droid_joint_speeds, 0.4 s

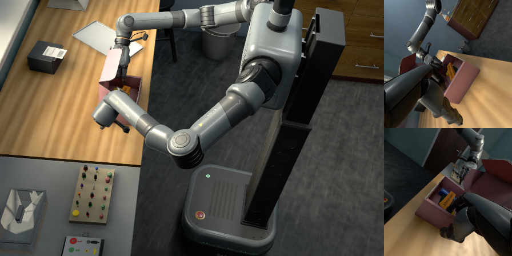R joints 41 33 -35 71 92 -76 -72, 589 -110 807, -3 15 -99, -7 99 15, 14, tips 17 25 124, 25 67 125, 6 43 74, -13 40 67. L joints 42 62 -56 98 112 -40 -81, 572 139 840, 34 -22 -92, 9 98 -20, 30, tips 17 6 124, 25 -42 65, 6 -40 64, -13 -37 60. Torso joints 657. Base. Camera 182 1248 2095, 4 -67 -74, -98 -18 11

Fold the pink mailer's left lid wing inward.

[0.00, 0.00, 0.00, 0.00, 0.00, 0.00, 0.00, 0.84, 0.000, 0.000, 0.000, 0.000, 0.000, 0.000, 0.000, 0.000, 0.000, 0.000, 0.000, 0.000, 0.09, -0.14, -0.11, -0.11, 0.04, -0.07, 0.60, 0.69, 0.000, 0.000, 0.000, 0.000, 0.000, 0.000, 0.000, 0.000, 0.000, 0.000, 0.000, 0.000, 0.000, 0.000, 0.000, 0.000]
